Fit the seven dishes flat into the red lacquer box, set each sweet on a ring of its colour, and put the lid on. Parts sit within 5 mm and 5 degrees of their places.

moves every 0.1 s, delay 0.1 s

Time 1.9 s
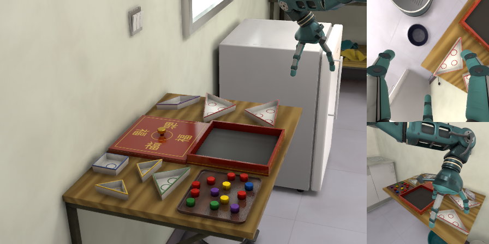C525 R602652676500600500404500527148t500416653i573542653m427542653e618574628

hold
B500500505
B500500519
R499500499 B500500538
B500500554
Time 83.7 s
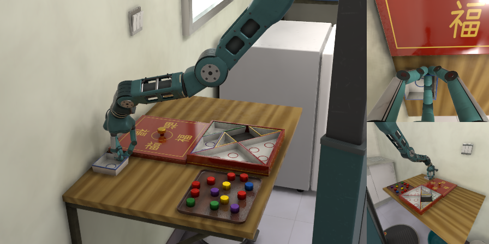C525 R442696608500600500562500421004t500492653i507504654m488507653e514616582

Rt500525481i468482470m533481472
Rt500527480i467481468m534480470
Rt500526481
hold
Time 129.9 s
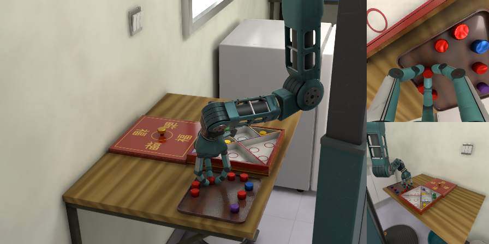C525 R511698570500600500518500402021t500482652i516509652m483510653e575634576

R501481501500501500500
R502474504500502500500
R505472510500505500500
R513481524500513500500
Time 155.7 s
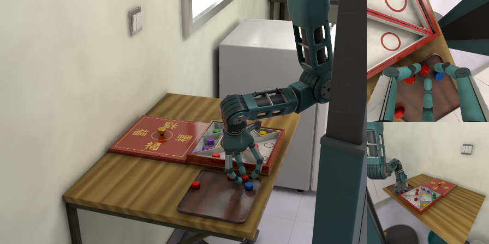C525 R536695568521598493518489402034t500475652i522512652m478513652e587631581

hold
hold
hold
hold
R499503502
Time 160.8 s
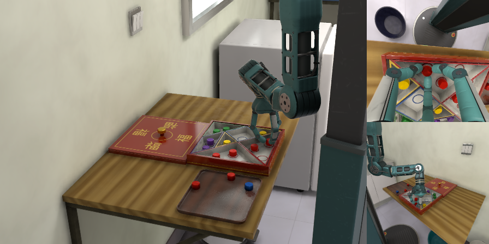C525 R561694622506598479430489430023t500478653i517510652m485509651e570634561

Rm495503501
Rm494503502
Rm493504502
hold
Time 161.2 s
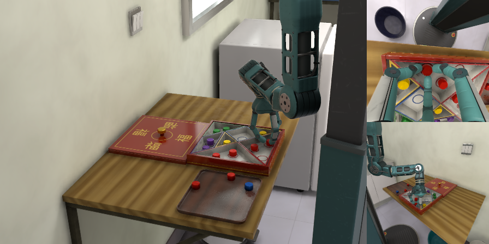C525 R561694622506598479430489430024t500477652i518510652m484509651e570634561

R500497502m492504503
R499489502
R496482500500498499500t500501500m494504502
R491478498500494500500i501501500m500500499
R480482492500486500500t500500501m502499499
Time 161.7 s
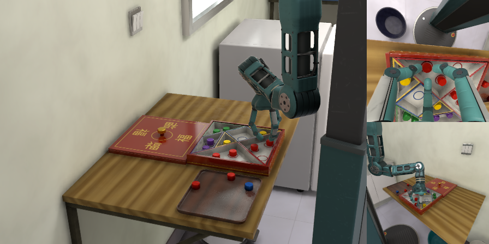C525 R561691623506598479430489429030t500477652i518510652m477513654e570634561

R465491485499476500500i502501501m503498499
R455498476499466500500
R451501469500460500500
R453501462500458500500
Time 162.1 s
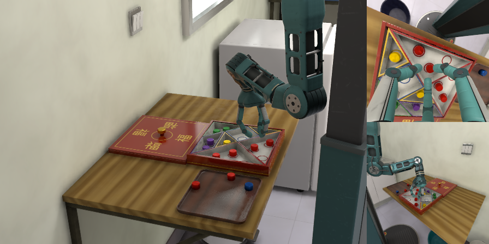C525 R548686617513597482456489411029t500477653i519511652m479512653e574633561

R458501456499457501500
R466500452499457501500
R473500449499457501500
R481501447499457501500
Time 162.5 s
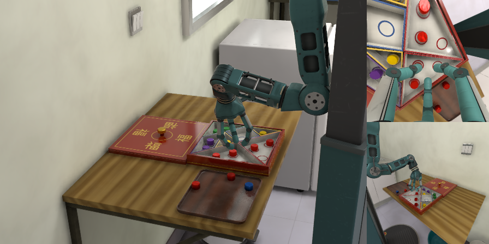C525 R531686600522597493514490402029t500477653i520511653m480512652e584632566

R488501448498458501500
R494504455498464500500
R499509466499474500500
R501514479499484500500
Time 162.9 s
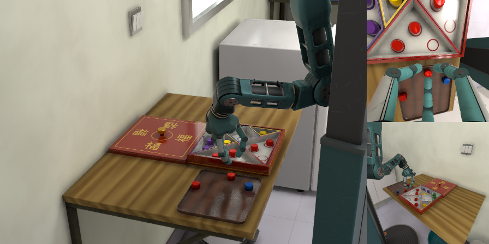C525 R526686580522597506566489425029t500477653i520511653m480512652e589631577

R501518491499492500500
R500515498
R500508500
hold
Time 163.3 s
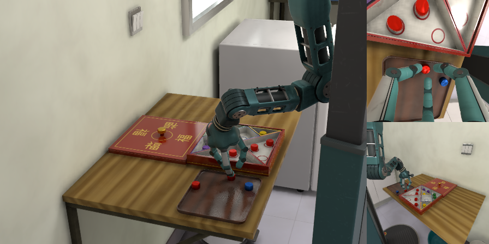C525 R526692575522597509576489436029t500477653i520511653m480512652e589631581

hold
R499509500t500498500i502501500m498501500
R498516499
R499513499500501500500i502501500
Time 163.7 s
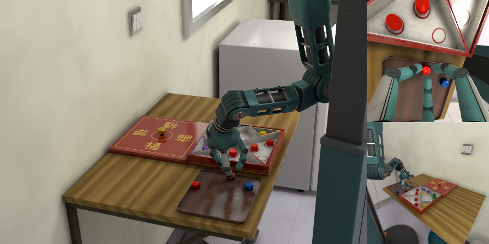C525 R526694575521597508576489436030t500477653i520511653m480512652e589631581

R499505500
hold
hold
Rt500503500i497498500m502499500
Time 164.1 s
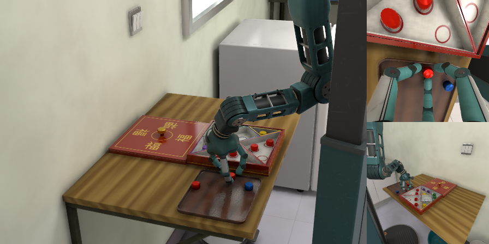C525 R526698575521597508576489435033t500475653i522512653m478513652e588631580

Rt500506500i495497500m504497500
hold
Rt500505500i496497500m504497500
Rt500502499i498499499m502499499
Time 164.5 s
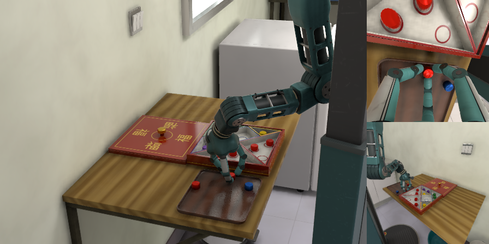C525 R526698575521597508576489436024t500480653i518510653m481511653e588631580

Rt500505498i494496497m506497497
R500499500t500507497i491495496m508495496
R500491500i492495496
R500482500
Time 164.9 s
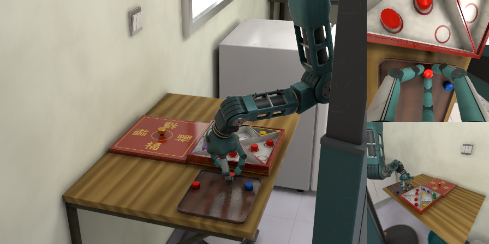C525 R526697575521597508576489436021t500482652i516509652m483510652e588631580

R501473501500502500500
R502471503500506500500
R506479509500516500500
R509491515500527500500
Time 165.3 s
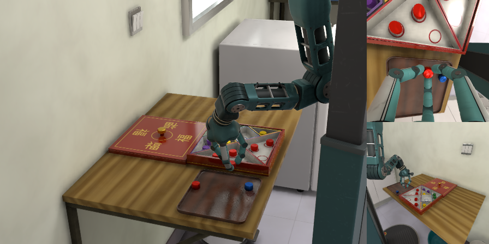C525 R526687576521597507572489431021t500482652i516509652m483510652e589631580

R512498520500536500500
R514500523500541500500
R515500524500544500500
R515500524500544499500
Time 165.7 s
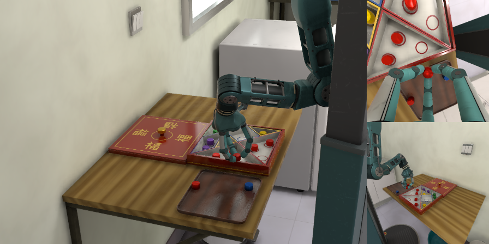C525 R531686584521598494528488405021t500482652i516509652m483510652e590631575

R514500522501541499500
R513501520501535499500
R509507514501524500500
R505514508500514500500
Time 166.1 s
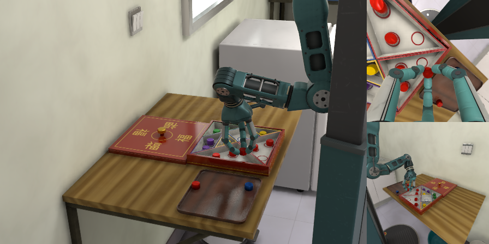C525 R537686592516597484473488404021t500482652i516509652m483510652e587632567

R502519503
R500519501
R500514500501500500500
R500508499
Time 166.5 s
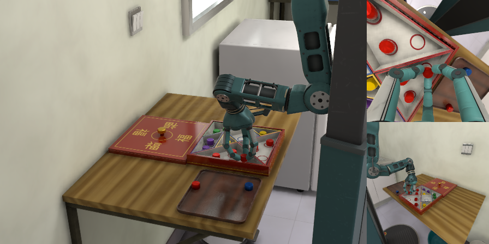C525 R538693593514597482466488407021t500482652i516509652m483510652e585632565

hold
R500501500
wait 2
R499501501t500504498i494497497m505497498
R499503502t500501499i498499499m502499499
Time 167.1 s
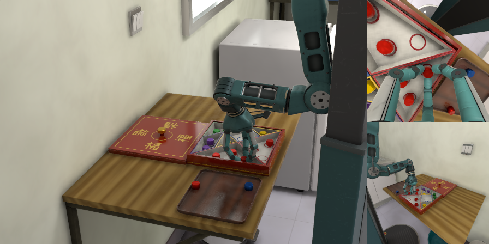C525 R537694593514598483466489407021t500482652i516509652m483510652e586632565

Rt500499500i501500500m499500500
Rt500499500i501501500m499501500
Rt500498500i502501500m498501500
Rt500498500i502501500m497502500
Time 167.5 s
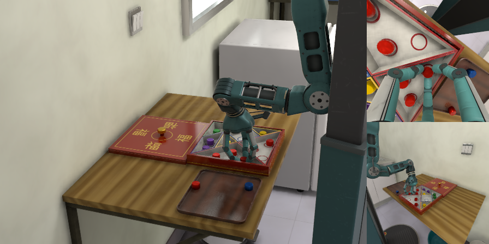C525 R537695594514598483466489407023t500481652i517510653m482510652e585632565

R500500499500500499500t500498500
Rm496502501
R499500500m496502501
Rm496502501
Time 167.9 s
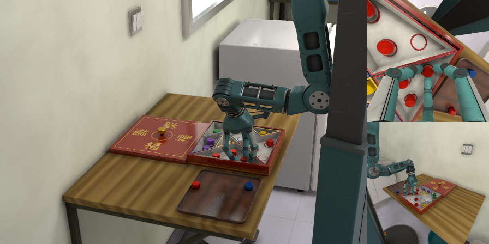C525 R537695594515597483465489407027t500478652i519511653m482511651e585632565

Rm496502501
Rm496502501
hold
Rm496502501
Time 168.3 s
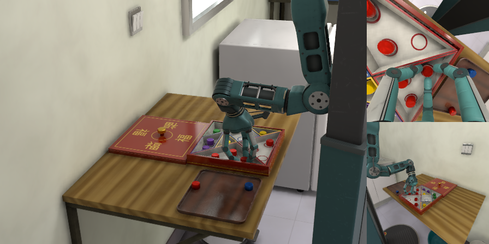C525 R537695594515597483465489407028t500478652i519511653m481511652e585632565

R500495499m496503501
R500487499
R499480496500497500500
R498477492500494500500t500499500m502499500
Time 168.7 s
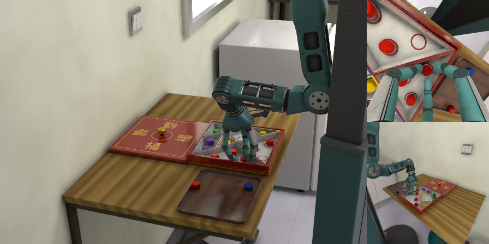C525 R537693594515597483465489407030t500478652i519511653m477513652e585632565

R496483480500485500500i501500500m503498500
R494492465500474500500
R495498455500467500500
R498500451499464500500
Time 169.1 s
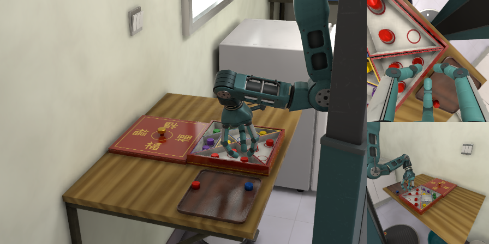C525 R536686586518598487486489402030t500477652i520511653m479512653e589631570

R501502452499465500500
R504507456499467500500
R505513463499472500500
R504517476498482500500
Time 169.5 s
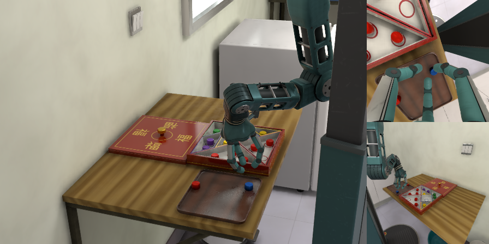C525 R536687567522598498534490406029t500477652i520511653m480512652e587631584

R502517488498492500500
R501510496499498500500
hold
hold
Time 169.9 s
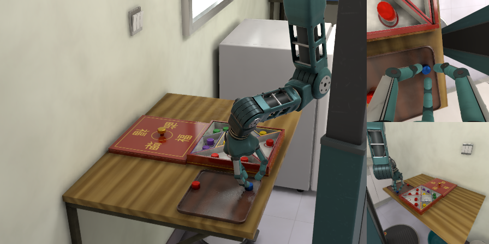C525 R538693561522597500549489414029t500477652i520511653m480512652e584631588

R499510500t500499500i501501500m499500500
R499518500500499500500t500497500i502501500m498501500
R500514500
R500505499
